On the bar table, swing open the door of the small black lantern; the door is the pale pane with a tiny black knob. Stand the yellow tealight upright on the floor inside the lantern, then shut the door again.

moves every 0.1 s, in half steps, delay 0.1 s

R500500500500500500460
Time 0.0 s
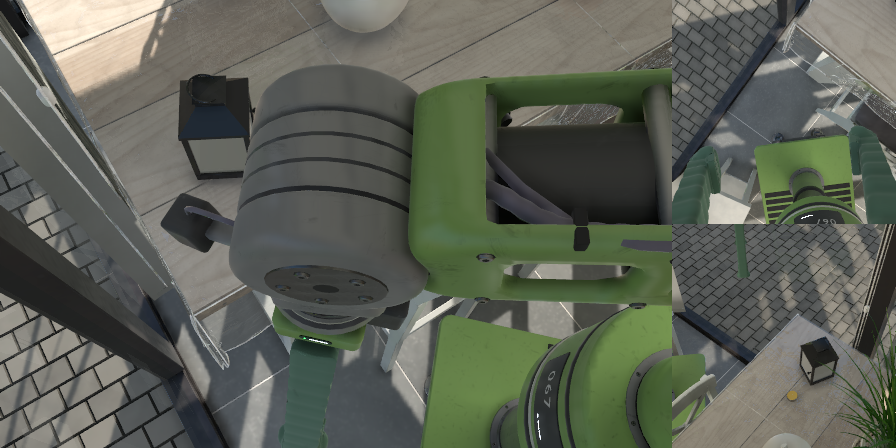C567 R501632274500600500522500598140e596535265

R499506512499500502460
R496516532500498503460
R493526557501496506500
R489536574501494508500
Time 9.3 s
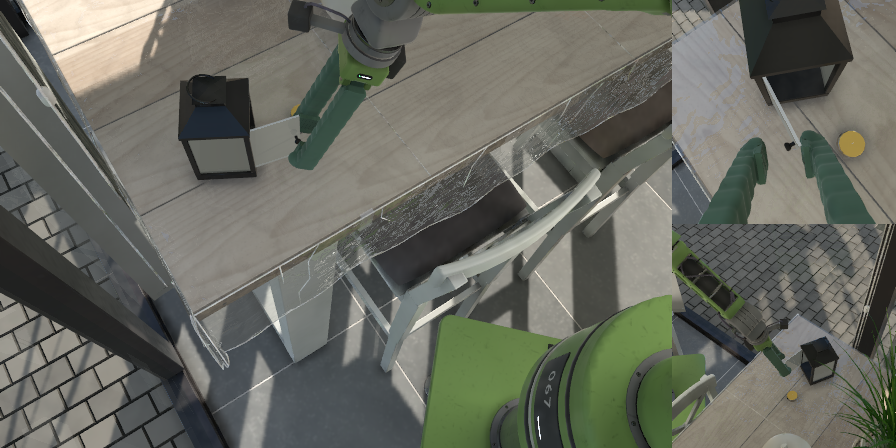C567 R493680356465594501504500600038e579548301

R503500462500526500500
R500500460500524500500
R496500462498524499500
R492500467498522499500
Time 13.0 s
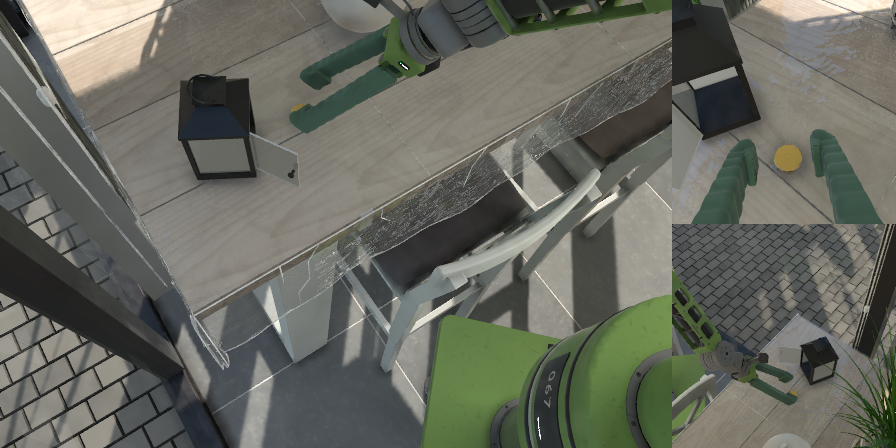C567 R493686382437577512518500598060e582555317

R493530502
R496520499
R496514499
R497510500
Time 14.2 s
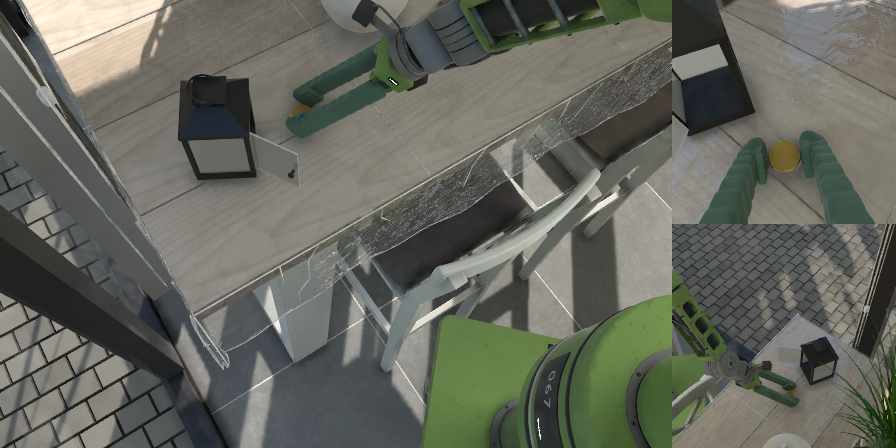C567 R491693382437576511518500598036e580558319

R506480499500502500497
R510462497
R506460492495508504500
R498472486488516506500
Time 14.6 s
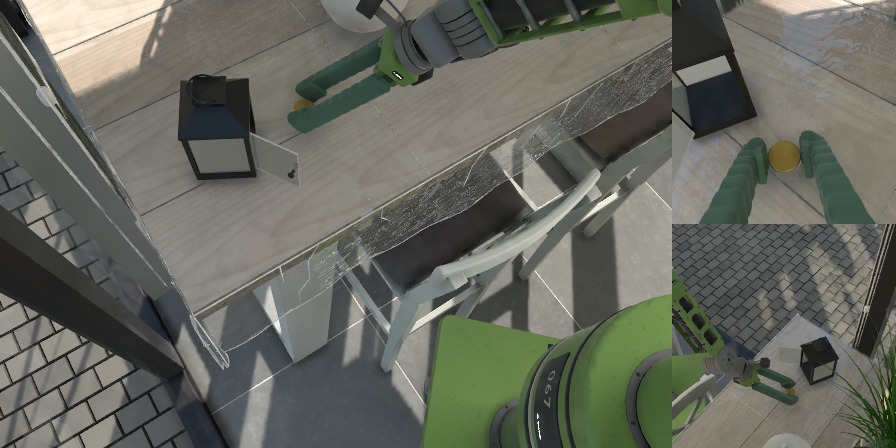C567 R492687381436576512521502598036e583555316

R490486483484522508500
R486494479484526511500
R486496479483528512500
R487498478482526511500
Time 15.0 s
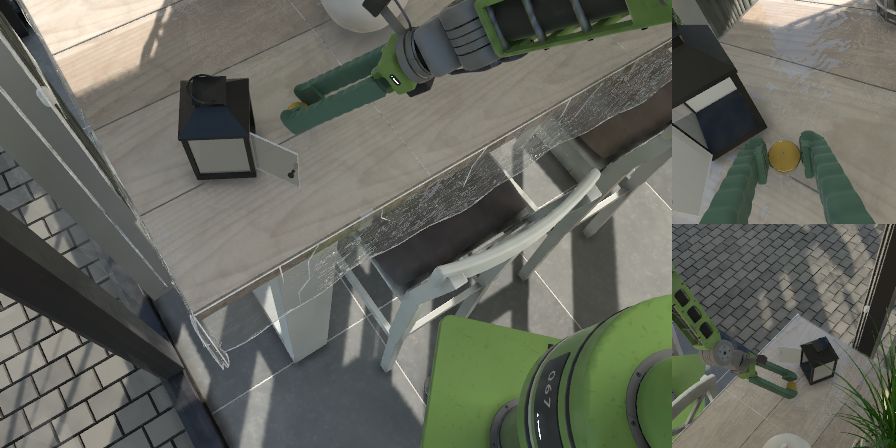C567 R490685377433573516539516591036e583553312

R487498478482526511500
R487498480483528512500
R487498480483528512500
R486500479482526511500
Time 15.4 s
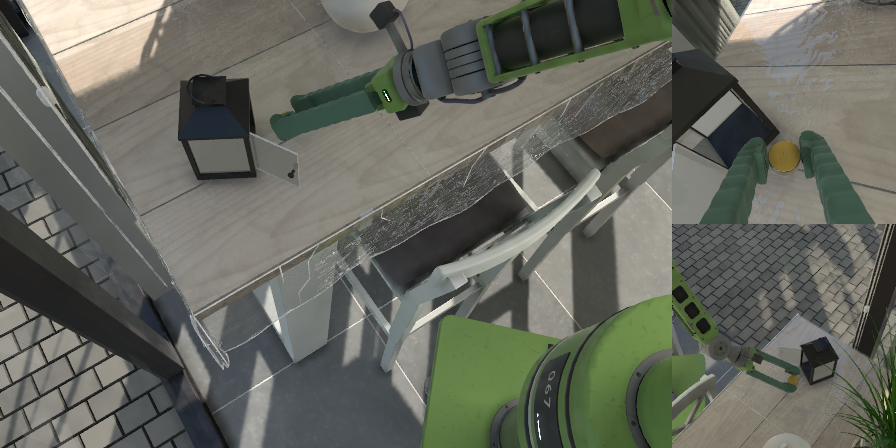C567 R487685373431569521554531578036e581551309

R479500482483524510500
R472502484486522509500
R467504490490516507500
R469506494494510505500
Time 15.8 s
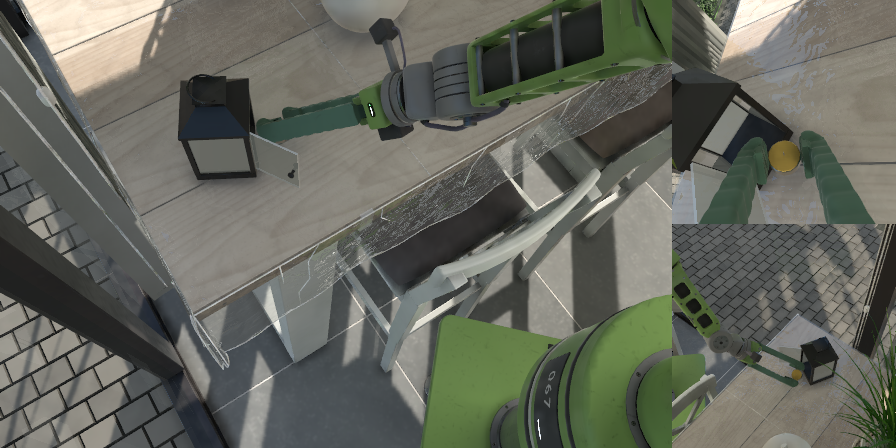C567 R481685369430567525564543564036e578552307

R481504498
hold
hold
hold
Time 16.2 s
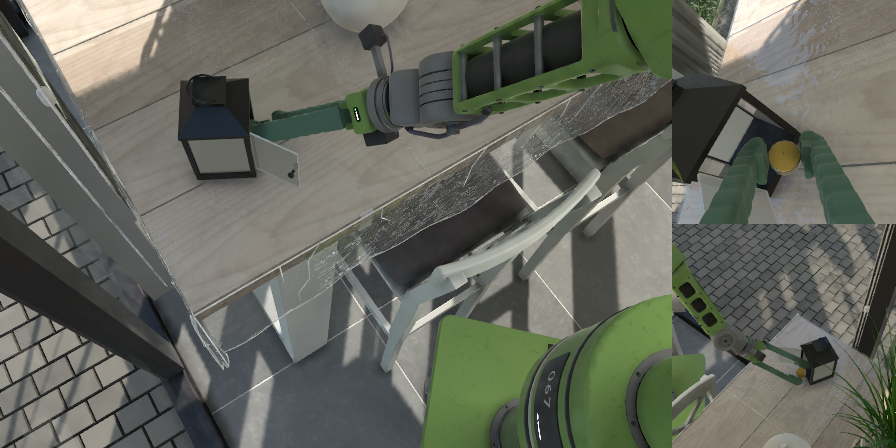C567 R478686369430566525564544562036e576553307

hold
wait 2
R502500501
hold
hold
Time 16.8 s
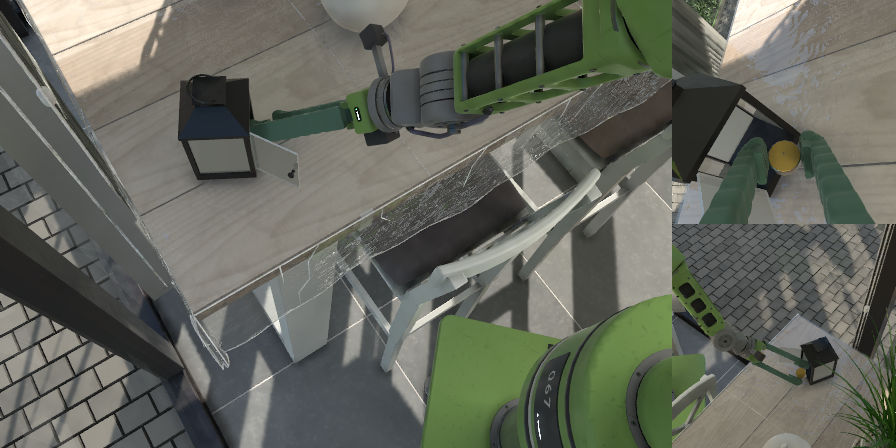C567 R479686369429566525564544562036e576553307

hold
R488502503
R478502506
R474504505
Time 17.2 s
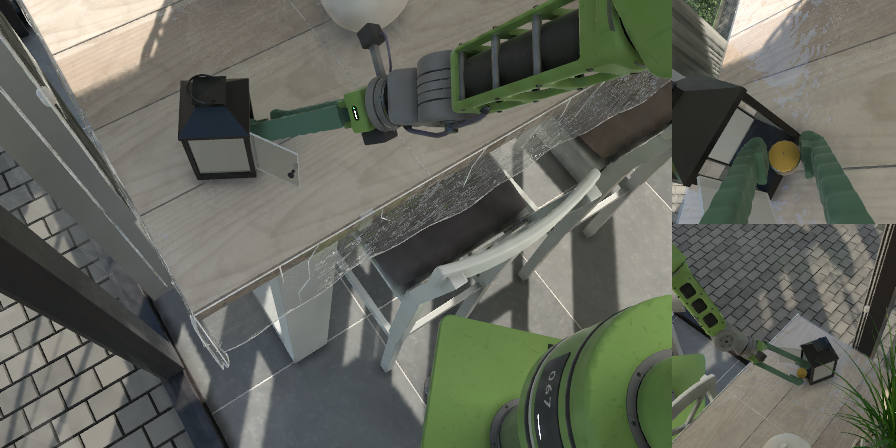C567 R476686370429566525564544563036e575554308

R476504505
R480504503
R483502502
R489504502
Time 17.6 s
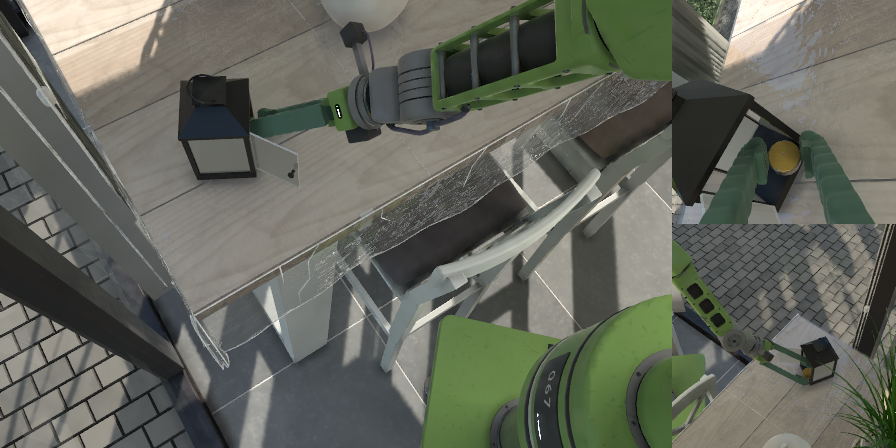C567 R472687371430566525564544563036e572555308

R493504502500500500507
hold
hold
hold
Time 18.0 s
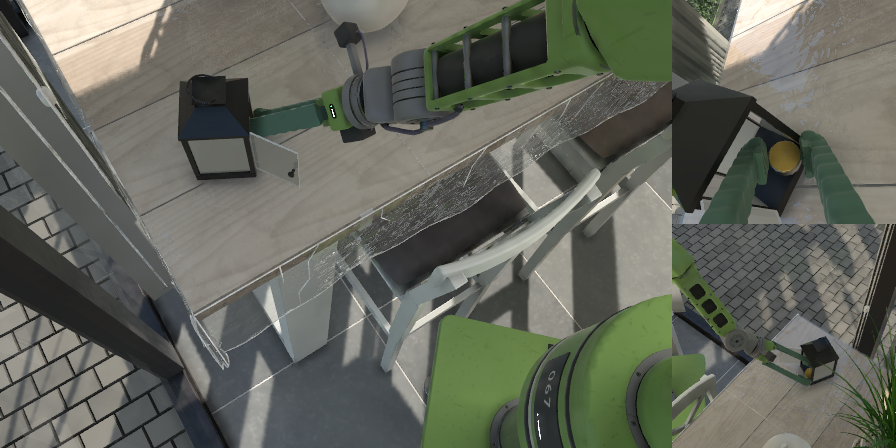C567 R471687371430566525564544563042e572556309

R500500500
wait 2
R506500499504494501460
R510498500510486500460
R516498499513478500460
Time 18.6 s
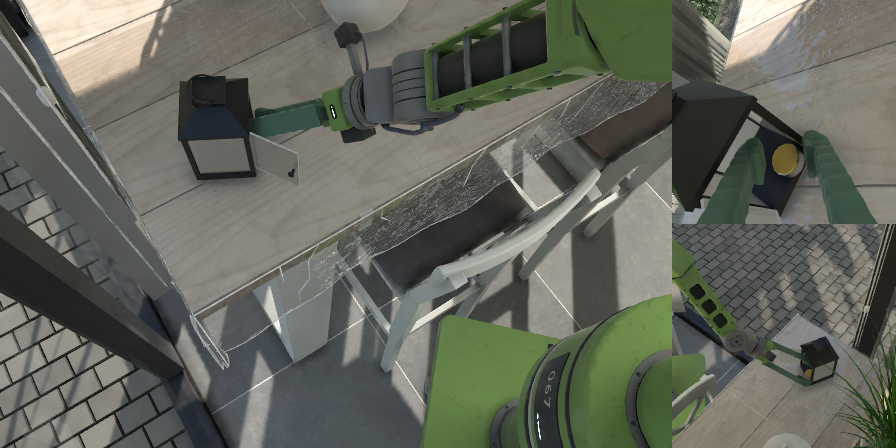C567 R471687371429566525562543566043e572556309

R520498497516474499500
R521498498520470500463
R518498499520468500500
R514502501518470499500
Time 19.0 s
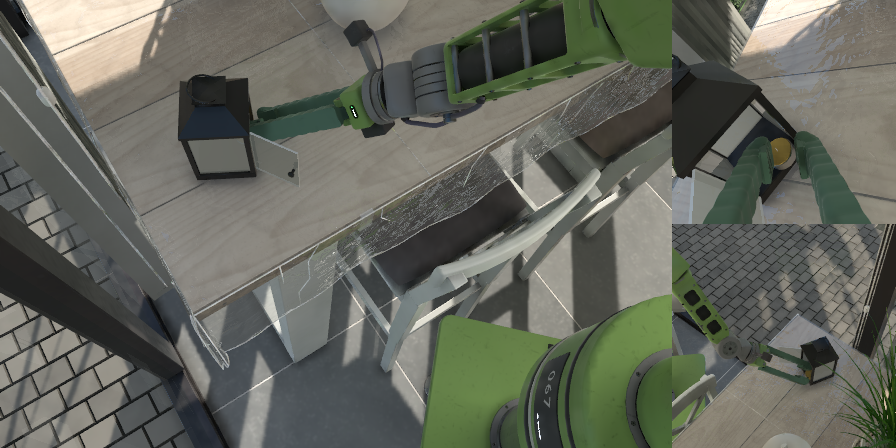C567 R476686370425563518547532582016e576556313

R509502502518470499500
R504502498520468500500
R504504498520470500500
R503506500518470499500
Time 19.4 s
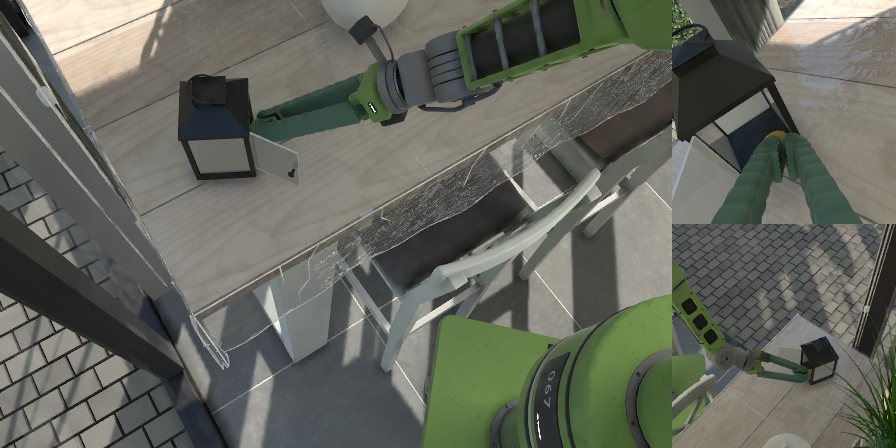C567 R478687370422562509526519595000e577559318

R500506500518470499500
R502504501518472499500
R501506498517474500500
R497504498512482501500
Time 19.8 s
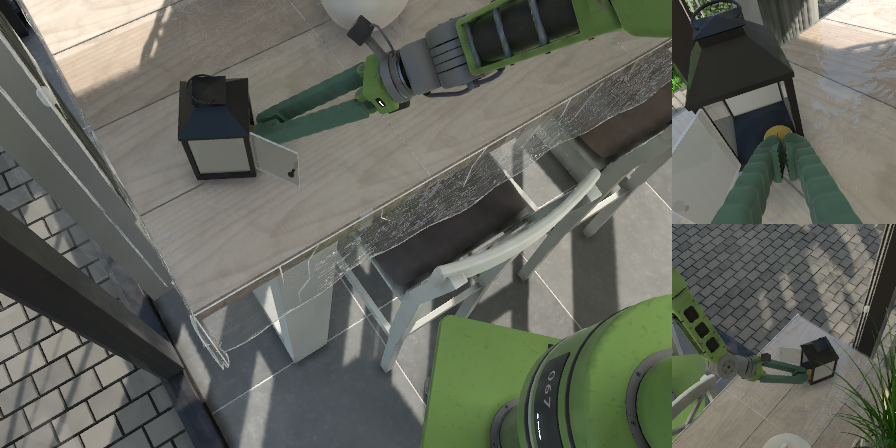C567 R478688370421562501505505600000e577561322

R493502500507490500500
R487500498503494500500
R482500494
R479502492
